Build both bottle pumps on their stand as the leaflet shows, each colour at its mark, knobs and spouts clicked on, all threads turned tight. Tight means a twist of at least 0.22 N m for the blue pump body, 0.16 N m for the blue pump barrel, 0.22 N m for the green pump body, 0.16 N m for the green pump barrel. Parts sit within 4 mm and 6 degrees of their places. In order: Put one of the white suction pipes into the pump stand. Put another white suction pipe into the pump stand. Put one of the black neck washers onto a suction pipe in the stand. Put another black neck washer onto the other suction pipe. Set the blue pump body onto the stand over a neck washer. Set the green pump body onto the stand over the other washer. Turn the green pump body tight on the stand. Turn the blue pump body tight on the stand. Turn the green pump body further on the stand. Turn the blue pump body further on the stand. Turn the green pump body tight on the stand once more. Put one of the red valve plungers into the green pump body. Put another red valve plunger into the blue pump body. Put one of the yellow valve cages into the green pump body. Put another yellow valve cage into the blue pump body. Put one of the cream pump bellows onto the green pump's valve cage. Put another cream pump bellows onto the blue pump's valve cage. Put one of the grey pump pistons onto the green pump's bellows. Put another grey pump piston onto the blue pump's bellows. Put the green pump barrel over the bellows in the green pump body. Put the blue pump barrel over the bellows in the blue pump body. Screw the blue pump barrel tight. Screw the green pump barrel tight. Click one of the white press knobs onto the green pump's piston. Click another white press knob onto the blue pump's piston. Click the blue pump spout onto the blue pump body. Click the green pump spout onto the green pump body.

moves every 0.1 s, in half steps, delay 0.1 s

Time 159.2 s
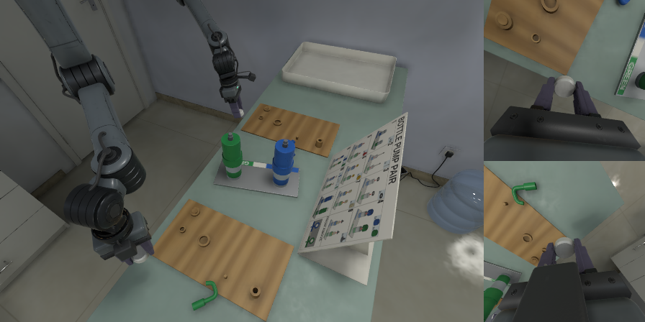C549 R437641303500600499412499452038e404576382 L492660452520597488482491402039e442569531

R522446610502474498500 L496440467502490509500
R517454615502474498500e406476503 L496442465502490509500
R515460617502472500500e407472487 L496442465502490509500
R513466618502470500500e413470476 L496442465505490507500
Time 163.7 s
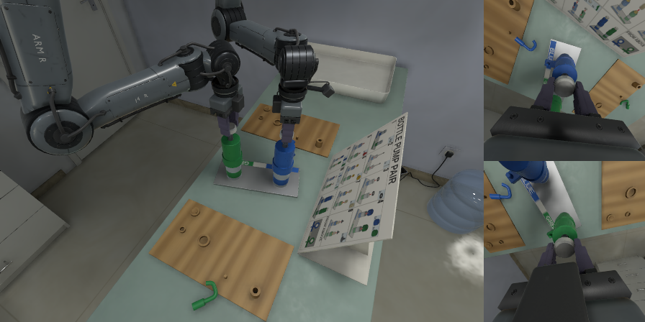C549 R487625388500600501451500413038e414571336 L529624379500600500488500401039e488576456

R500518498500520500500 L500522498500524500500
R500516500500534500500 L498518500500536500500
R500510500500544500500 L500510500500542500500
R500506500500540500500 L500508500500536500500
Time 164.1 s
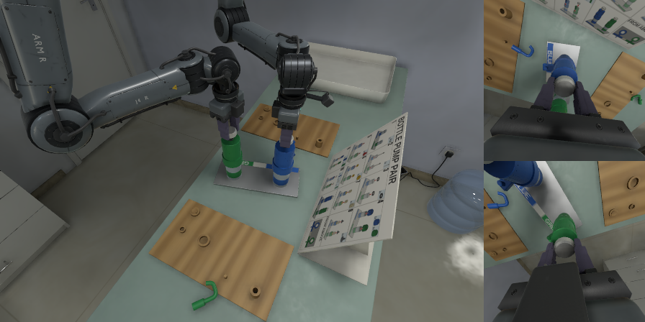C549 R487628387500600501441500419038e414571337 L529628378500600500474500403039e490576456

R500506498498528500500 L500510502500524500500
R500504500498514500500 L500510502500512500500
R500500500500504500500
hold
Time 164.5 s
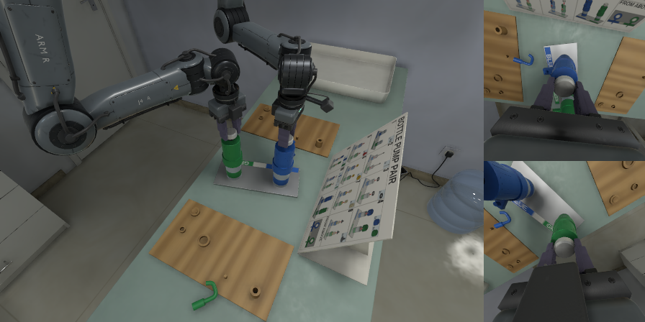C549 R488629387500600500422500437038e416571336 L529628378500600500452500412039e490575455

hold
R500502500 L500502500
R498506500 L500504500
R498510500 L500510500
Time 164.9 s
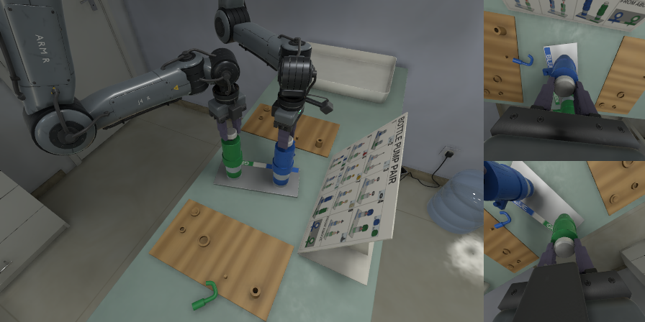C549 R488629387500600500422500437038e415571336 L529629378500600500452500412039e491576456

R500512500 L500514502
R498516500 L499516504
R498518500 L497518504
hold
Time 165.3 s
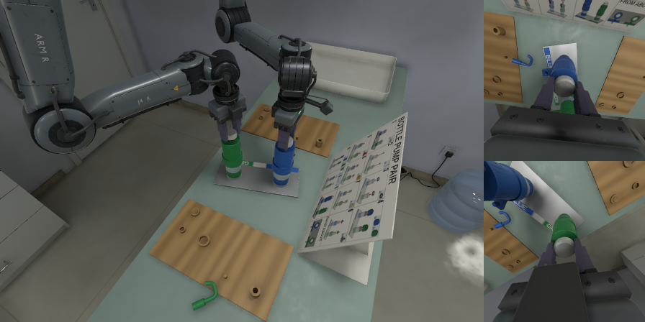C549 R488630387500600500422500437038e415571337 L529630378500600500452500413039e491575456

hold
R498512500 L499514504
R498508500 L499510504
R498502500 L498504502
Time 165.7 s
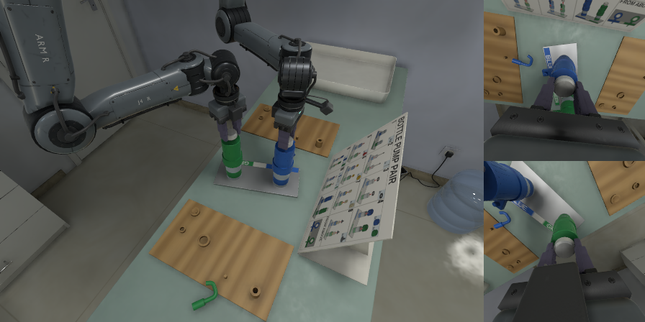C549 R488630387500600500422500437038e415571337 L529630378500600500452500413039e491576456

R498496500 L498498502
R498494500 L500496502
R500494500 L500494500
hold
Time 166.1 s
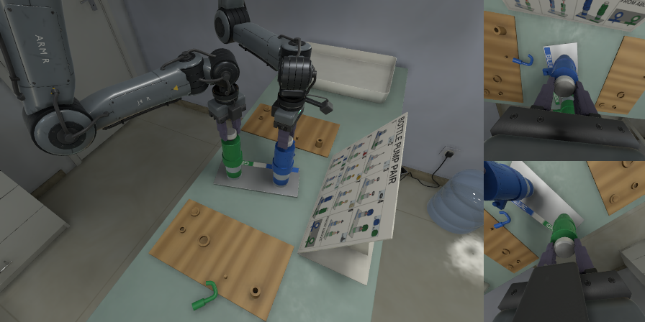C549 R487629387500600500422500437038e415571336 L529629378500600500452500412039e491576456

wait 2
R500500500 L500500500
R500502500 L500502500
R500504500 L500504500
R500506500500500500513 L500506500500500500513
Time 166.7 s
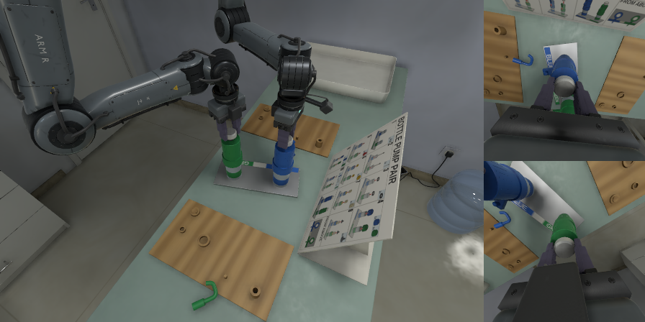C549 R487629387500600500422500437038e415571336 L529629378500600500452500412039e491576456

hold
hold
hold
hold
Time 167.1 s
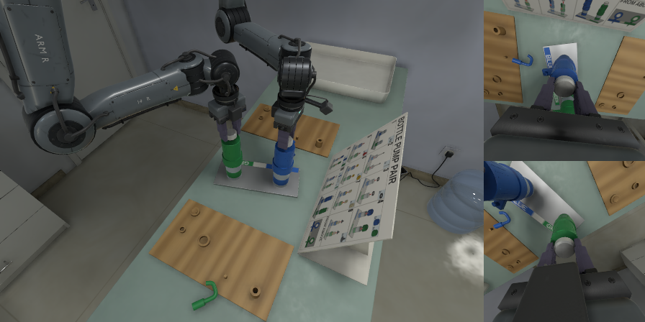C549 R487630387500600500422500437045e415571336 L529630378500600500452500412039e491576456

hold
hold
hold
R500490500 L500474500
R500478500 L502446502500498500500
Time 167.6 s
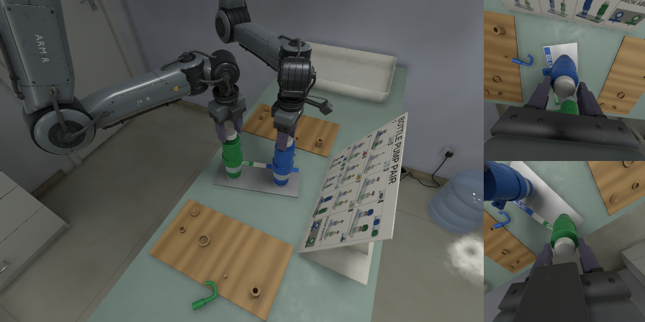C549 R487630387500600500422500437051e415571336 L529630378500600500452500412052e491576456

R500472498 L505440517500482500500
R500468500 L513452539500460500487
R497466506 L524484569500442500500
R495468505 L532520591500428500500
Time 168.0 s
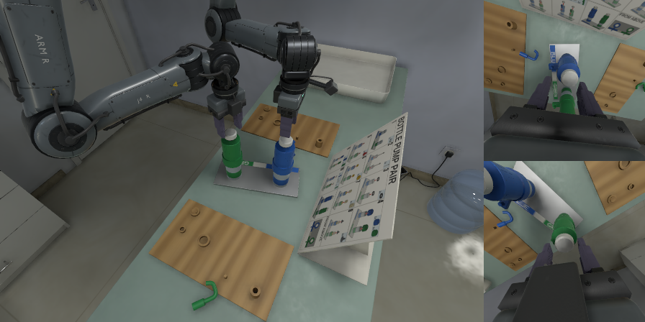C549 R487624387500600500422500437051e417571333 L530618383500600500466500406052e483575454

R495472507 L534554602502418500500
R495478505 L532576600502416500500
R498484502 L530592591500418500500
R498490502 L528600580500422500500
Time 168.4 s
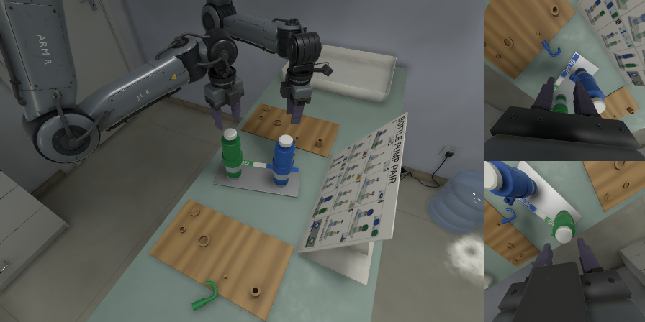C549 R486618388500600500422500437051e420570330 L538628404500600500525500403039e480575470

R500500500 L524608569500434500500
R505510497 L520610557500450498500
R505518495 L513602541500472498500
R505520495 L508588524e523500506
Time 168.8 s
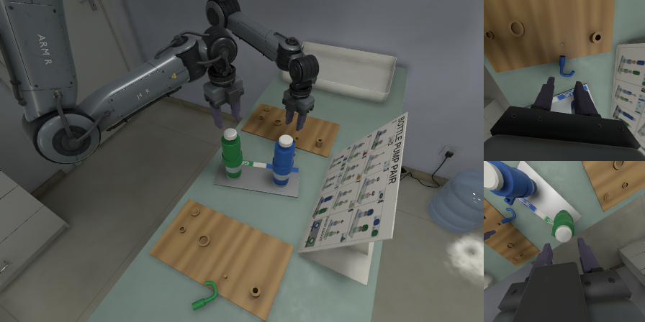C549 R486618388500600500422500437051e420570330 L543652420499600500570501428039e483574481

R503516494 L504566511498498500500e519502497
R503510496 L500544502e515502497
R502504498 L500522500e510502500
Le504500501
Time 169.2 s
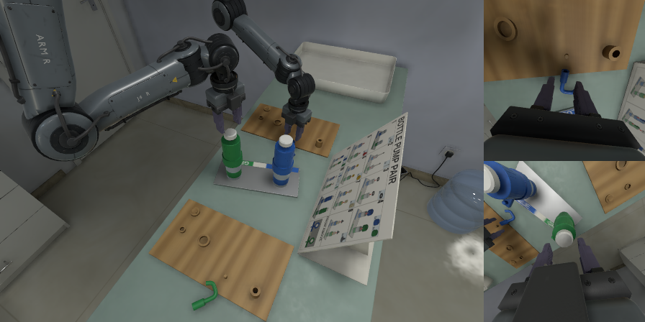C549 R487621387500600500422500437051e418570332 L544668423499600500573500432039e488575482

hold
hold
L498512500
L498526500
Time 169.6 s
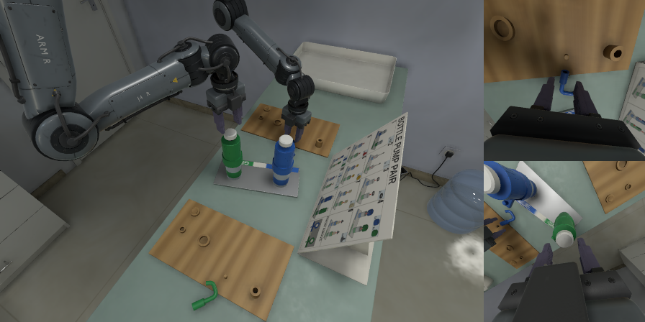C549 R487621387500600500422500437051e418570332 L544668423500600500573500432039e488575482

L500540500
L500546500502500498500
L500536500
L498522500500500500500
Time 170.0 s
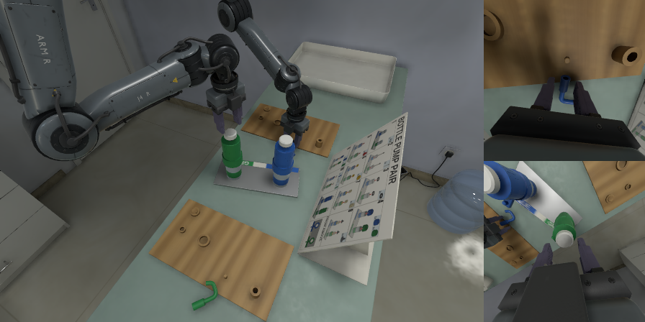C549 R487621387500600500422500437051e418570332 L544678423500600501573500432039e492575480

L498510500
L500502500
hold
L500500500500500500462
hold
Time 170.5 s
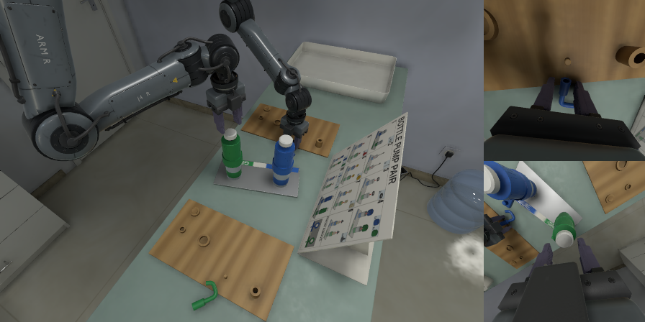C549 R487621387500600500422500437051e418570332 L544680423500600500573500432039e493575479

L500500500
hold
hold
hold
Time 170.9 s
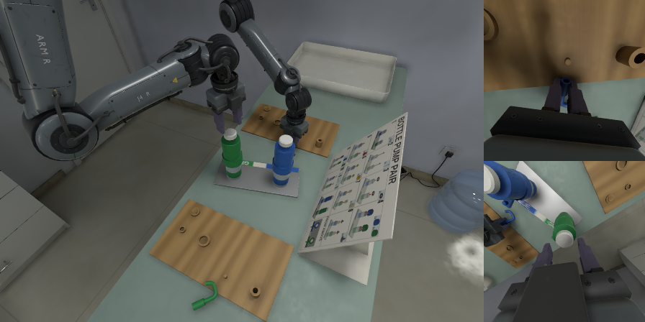C549 R487621387500600500422500437051e418570332 L544680423500600500573500432018e493575479

hold
hold
R509500508500514502477 L500478500498498500500
R521498516502530502500 L498456498494496497500
R538494527502544500500 L494444491481486490500e440492528
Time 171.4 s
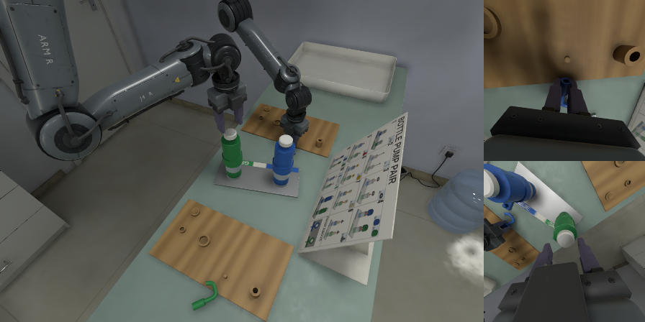C549 R488621388499600500419500441051e419571332 L544678422500600500573500432017e492575480

R548490535502558502500 L487438481466472486500
R561486542501568504500 L479432472452464483500
R573482546501574504500 L476426467442458483500
R579476545501578504500 L472424462431452487500
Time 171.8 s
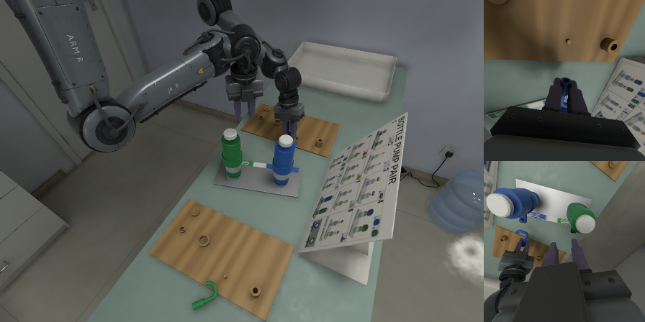C549 R501619396498600502401498487028e432574340 L540662418514595472585474454017e475572486

R579472543501580504500 L469424460423452490500
R577468535501582504500 L468426462414454494500
R571468525501580504500 L468428464409460499500
R559468513499574504500 L470432466408468505500
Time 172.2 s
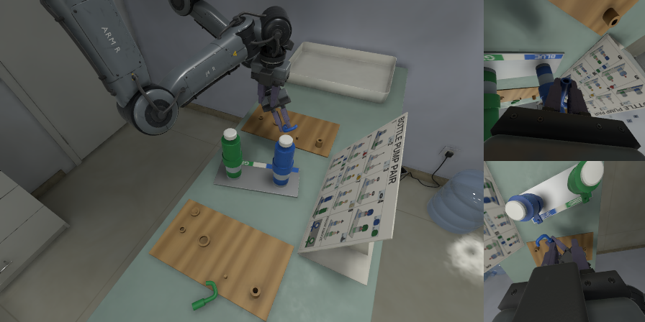C549 R518612405496600505412494548028e451574351 L534645410536564432590457508017e452563486

R548472503499568504500 L471438472409476510500
R534482494501556504500 L475448479415484511500
R520492489501544504500 L481458484423490510500
R508506491500528502500 L486468489437496509500
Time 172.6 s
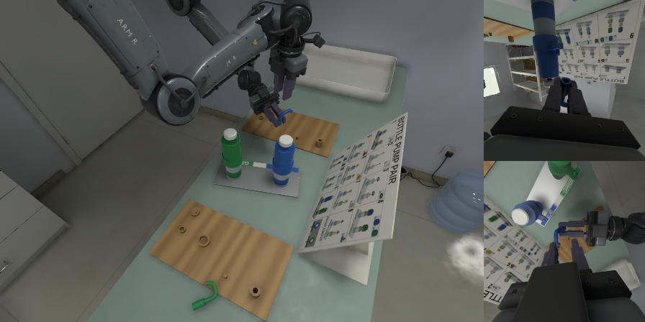C549 R528607405495600508445491583028e463572354 L528633404547515413588482544017e450563484

R502516498500512500500 L493478495452500507500
R498514502500504500500 L496488499473500505500
hold
hold
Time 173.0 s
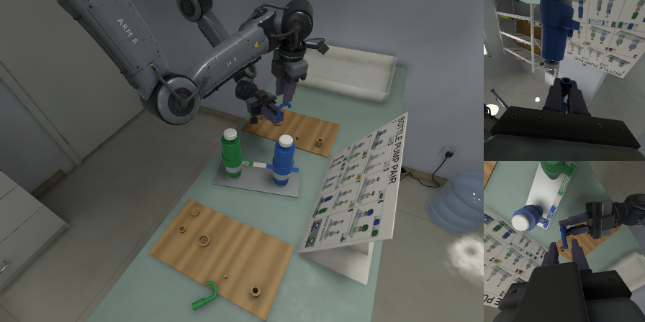C549 R528609405496600508454491588028e463572354 L526628403548491413588500548017e459567484

hold
R500512500
R498526502
R497540504500502500500
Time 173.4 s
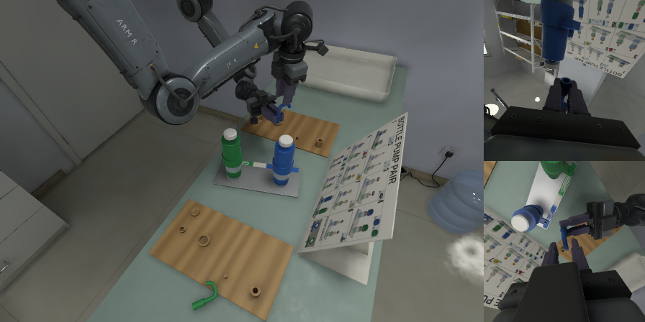C549 R528611404496600508453491588028e462572355 L526628403548491413588500548017e459567484

R499546504
R497536504
R498522502
R500510500
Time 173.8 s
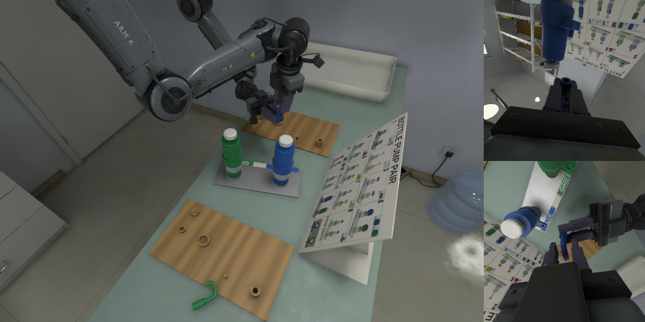C549 R527620405496600508454491588028e458573360 L526628403548491413588500548017e459567484

hold
hold
R500500500500500500472
hold
hold
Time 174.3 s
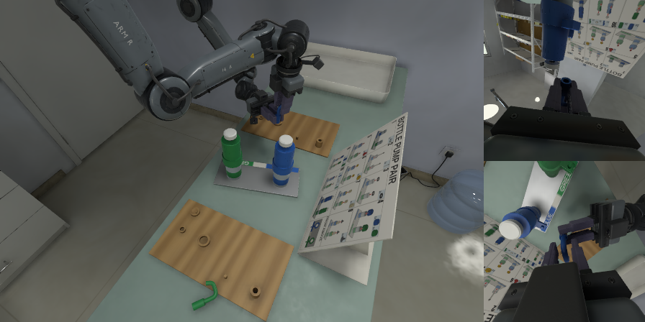C549 R528620405496600508454491588028e457573361 L526628403548491413588500548017e459567484

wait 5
L500500498500500500511
hold
hold
hold
